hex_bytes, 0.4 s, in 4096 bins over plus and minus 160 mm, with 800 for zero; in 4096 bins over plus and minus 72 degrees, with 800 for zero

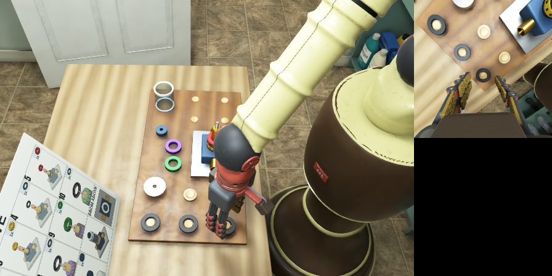R 74 793 370, 2 100 0, 65 -1 76, 61. Camera 864, 3 80 60, 100 -4 0

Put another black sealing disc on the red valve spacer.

7FF80A96280480C800BB1
